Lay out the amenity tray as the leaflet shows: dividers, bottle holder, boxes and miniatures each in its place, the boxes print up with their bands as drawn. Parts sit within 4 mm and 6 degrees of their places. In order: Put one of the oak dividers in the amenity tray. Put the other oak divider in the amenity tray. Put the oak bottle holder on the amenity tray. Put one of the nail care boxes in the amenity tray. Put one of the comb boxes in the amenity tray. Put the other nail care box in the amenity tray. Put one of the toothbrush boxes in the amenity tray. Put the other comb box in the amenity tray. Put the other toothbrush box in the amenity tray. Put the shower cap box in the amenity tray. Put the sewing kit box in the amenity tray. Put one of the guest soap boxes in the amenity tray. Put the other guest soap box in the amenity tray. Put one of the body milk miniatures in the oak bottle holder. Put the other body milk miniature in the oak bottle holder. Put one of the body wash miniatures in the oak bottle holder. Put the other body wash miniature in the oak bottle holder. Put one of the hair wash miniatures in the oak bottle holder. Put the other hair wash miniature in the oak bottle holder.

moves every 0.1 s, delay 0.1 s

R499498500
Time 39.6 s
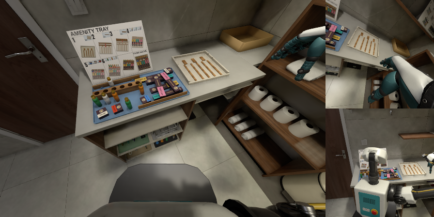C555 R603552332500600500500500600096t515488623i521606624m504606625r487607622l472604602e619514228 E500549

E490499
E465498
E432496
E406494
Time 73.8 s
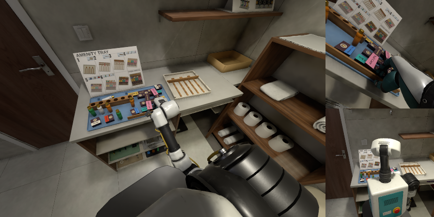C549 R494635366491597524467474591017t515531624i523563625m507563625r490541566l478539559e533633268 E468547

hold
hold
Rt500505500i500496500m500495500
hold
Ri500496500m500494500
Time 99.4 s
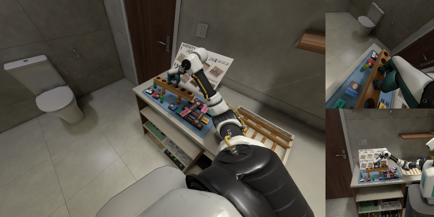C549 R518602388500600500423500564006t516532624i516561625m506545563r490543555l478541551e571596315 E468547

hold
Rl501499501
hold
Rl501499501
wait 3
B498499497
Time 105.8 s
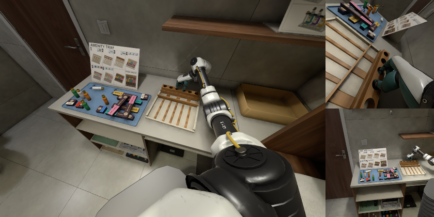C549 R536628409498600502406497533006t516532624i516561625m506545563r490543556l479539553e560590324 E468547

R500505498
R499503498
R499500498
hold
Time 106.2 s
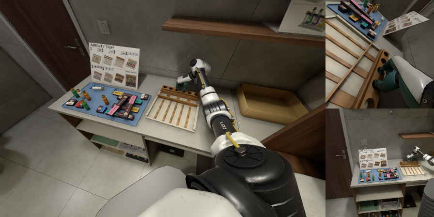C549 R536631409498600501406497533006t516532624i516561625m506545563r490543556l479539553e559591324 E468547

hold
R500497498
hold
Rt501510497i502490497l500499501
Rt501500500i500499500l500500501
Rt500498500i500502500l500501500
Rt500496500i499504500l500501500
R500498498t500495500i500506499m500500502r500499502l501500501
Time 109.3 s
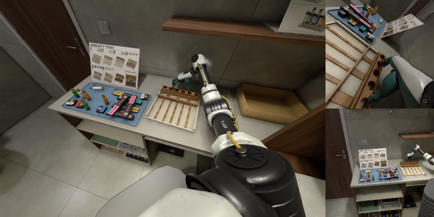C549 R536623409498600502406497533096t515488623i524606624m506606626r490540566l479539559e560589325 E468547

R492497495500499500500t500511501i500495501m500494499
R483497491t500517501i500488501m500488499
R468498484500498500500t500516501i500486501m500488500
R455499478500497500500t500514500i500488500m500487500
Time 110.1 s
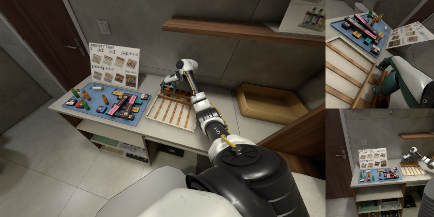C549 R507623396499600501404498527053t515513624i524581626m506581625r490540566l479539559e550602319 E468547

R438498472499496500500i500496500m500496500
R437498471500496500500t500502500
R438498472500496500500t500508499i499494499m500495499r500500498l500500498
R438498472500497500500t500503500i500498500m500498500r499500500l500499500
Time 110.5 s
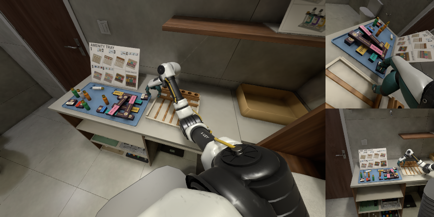C549 R482623385499600501402499522044t515517624i524576625m506577625r490540565l479539559e530608315 E468547

R438498472500497499500t500499500i500501500m500501500r500500501l500500501
R439498472500496499500l500500501
R445498474500496499500
R453499478500497500500
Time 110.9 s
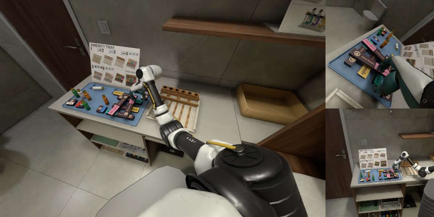C549 R458623375500600500401500517046t515517624i524577625m506578625r490540566l478539560e508609307 E468547

R469504485
R483508492500499500500
R493508496
R497504498
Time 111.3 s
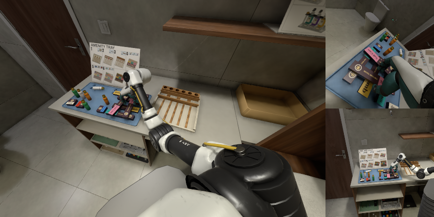C549 R449626371500600500401500515046t515516624i524577625m506578625r490540566l478539560e502608304 E468547

R499501498
hold
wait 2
R500499499
R501500499
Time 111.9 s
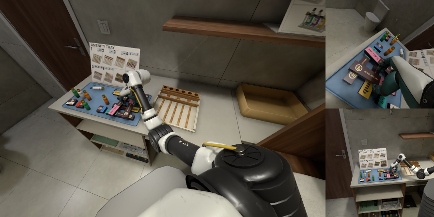C549 R449627371500600500401500515046t515516624i524577625m506578625r490540566l478539560e501608303 E468547

R501507499
R500512499
R500512499
R500506499
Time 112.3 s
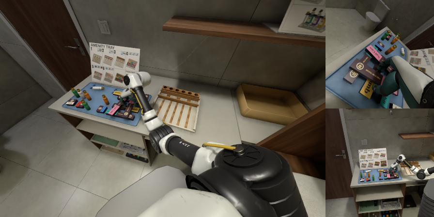C549 R449631371500600500401500515046t515516624i524577625m506578625r490540566l478539560e502610302 E468547

R500502499
hold
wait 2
Rt501508500i498498500m498498501
Ri499498501
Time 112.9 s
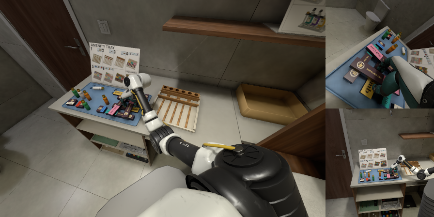C549 R449632371500600500401500515046t515516624i524577625m506578625r490540566l478539560e503610302 E468547

Rt501507500m498498501
Ri500498501m499497501
hold
Ri500498500m499497501
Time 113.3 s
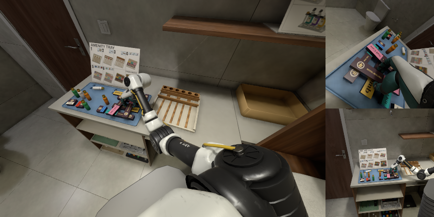C549 R449632371500600500401500515036t516524624i522575627m504575627r490540566l478539560e503610302 E468547

Ri500498500m500497501
Ri500498500
Ri500498500m500496500
Ri499498500m500496499
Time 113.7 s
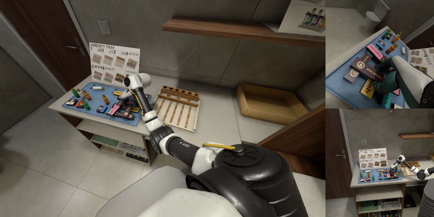C549 R449632371500600500401500515033t516524624i522572627m504572628r490540566l478539560e503610302 E468547

Rt500501500i499498500m500495499
Rt500502499i500498500m500495498
Rt499504499i500498500m500495498
R500495498t499505499i500498500
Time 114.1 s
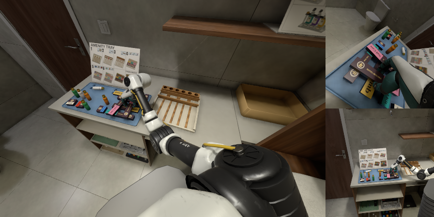C549 R449632371500600500401500515032t516523624i522570627m503569627r490540566l478539560e503610302 E468547

R500488498t499507499i500498500m500496499
R505477500500499500500t499508499i500498500
R514464503500498500500
R529460507500496500500
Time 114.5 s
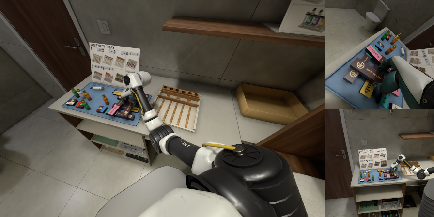C549 R451626371500600500401500514030t516524624i522570627m503569627r490540566l478539560e503608305 E468547

R544464510500493500500
R554476513500491500500
R560487515500491500500
R560495515500491500500
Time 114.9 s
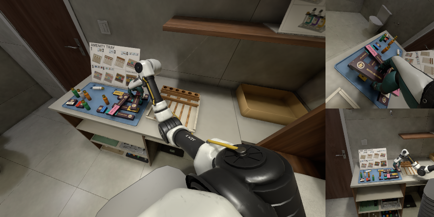C549 R469614376500600501400500505030t516524624i522570627m503569627r490540566l478539560e520605315 E468547

R556498513499491500500
R546498510499493500500
R532498507500495500500
R517498503500497500500
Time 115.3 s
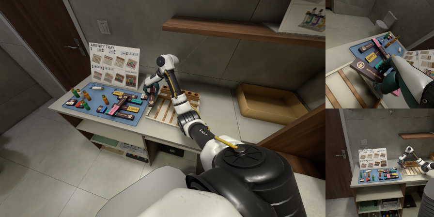C549 R489614381500600500400500494030t516524624i522570627m503569627r490540566l478539560e537602320 E468547

R506499500
R501498499
hold
hold
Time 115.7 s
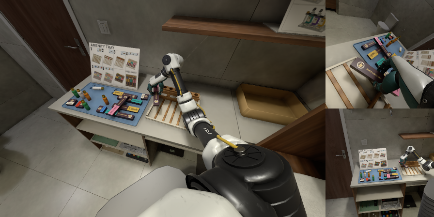C549 R492614382500600500400500492030t516524624i522570627m503569627r490540566l478539560e539602321 E468547

B499501496
B496503485
B492506469
B489508454
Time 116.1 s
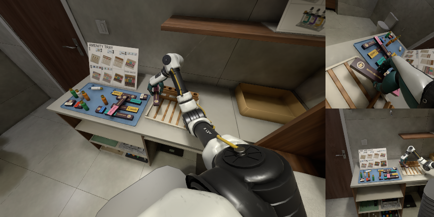C549 R492614382500600499400500492030t516524624i522570627m503569627r490540566l478539560e540601318 E468547

B486511443
B485512436
B484513432
B484513433
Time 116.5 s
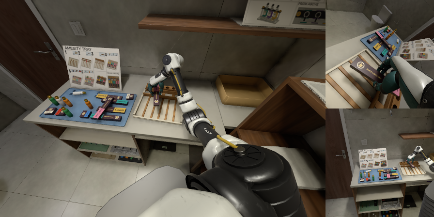C549 R492614382500600500400500492030t516524624i522570627m503569627r490540566l478539560e541602318 E468547

B485512438
B488510448
B491508461
B494504477
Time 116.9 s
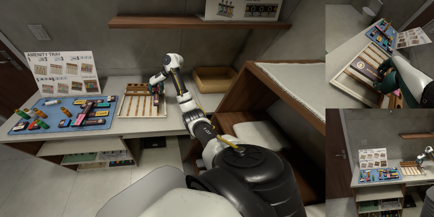C549 R492614383500600500400500492030t516524624i522570627m503569627r490540566l478539560e539602321 E468547

hold
hold
hold
hold
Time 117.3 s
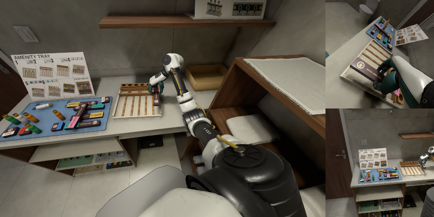C549 R492614382500600500400500492030t516524624i522570627m503569627r490540566l478539560e538601321 E468547

hold
hold
hold
hold
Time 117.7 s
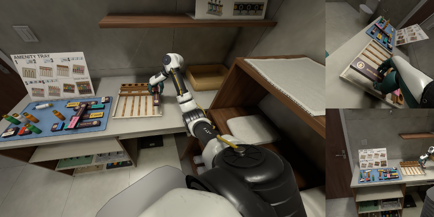C549 R492614382500600500400500492030t516524624i522570627m503569627r490540566l478539560e539602321 E468547

R499508499500499498500
R498518498500499495500
R496527496499498492500
R496528496498497489500
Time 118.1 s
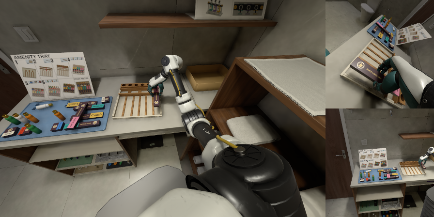C549 R492619382504600499400504491030t516524624i522570627m503569627r490540566l478539560e535603319 E468547

R497519496499498491500
R498507498500499494500
R499500498500499496500
hold
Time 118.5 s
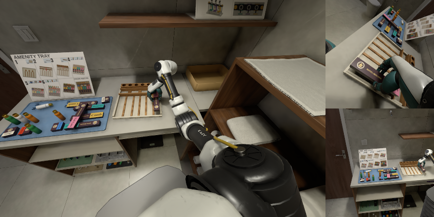C549 R492626381515599498402514488030t516524624i522570627m503569627r490540566l478539560e529604318 E468547

hold
hold
R500503499
R500508499
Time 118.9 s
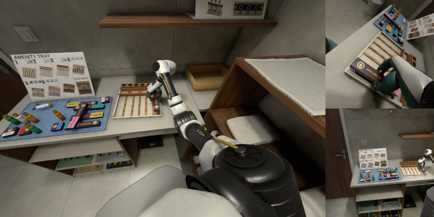C549 R492626381516599498402516488030t516524624i522570627m503569627r490540566l478539560e528604318 E468547

R500512499
R500512500
R500511500
R500509499
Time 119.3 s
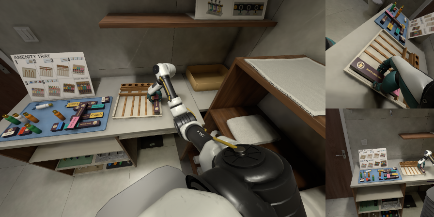C549 R492632382516599498402516488030t516524624i522570627m503569627r490540566l478539560e528605317 E468547

R500506498
R500503498
R500501499
Rt498501500
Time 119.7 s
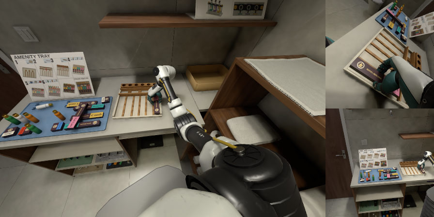C549 R492634382516599498402516488030t516524624i522570627m503569627r490540566l478539560e529606317 E468547

hold
hold
Rt498503500
Rt499502500i500499500m500498500
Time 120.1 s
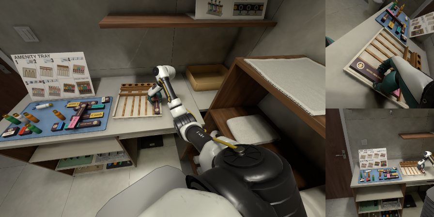C549 R492634382516599498402516488031t516524625i522570627m503569627r490540566l478539560e529606317 E468547

Rt500501500i500501500m500501500
Rt500498500i500502500m500502500
Rt500495500i500504500m500504500
Rt499491500i500509499m500508499
